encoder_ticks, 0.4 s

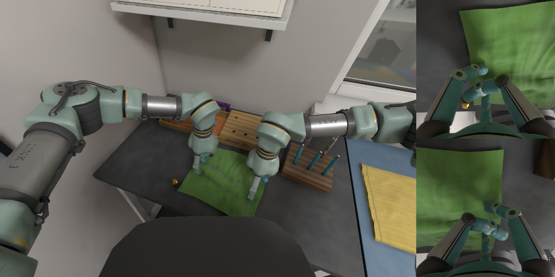R joints 87 39 -107 118 -128 89 20, 420 -167 16, 1 0 -100, -83 -56 0, 53, tips 0 28 102, 5 3 145, -60 35 147. L joints 87 12 -104 88 -118 89 -34, 494 9 19, -1 0 -100, 10 -99 0, 34, tips 0 -28 103, 4 -2 145, -36 -21 151. Torso joints 290. Base. Head -1 47. Camera 104 -2 565, 68 -1 -74, -1 -100 0
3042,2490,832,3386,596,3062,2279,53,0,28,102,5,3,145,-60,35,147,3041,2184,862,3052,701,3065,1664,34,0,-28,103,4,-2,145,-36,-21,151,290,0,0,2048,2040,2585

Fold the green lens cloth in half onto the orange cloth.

3041,2489,831,3383,594,3061,2277,30,0,28,102,4,2,144,-34,20,150,3035,2186,861,3052,690,3054,1671,17,0,-28,102,4,-3,145,-14,-8,147,290,0,0,2048,2040,2585
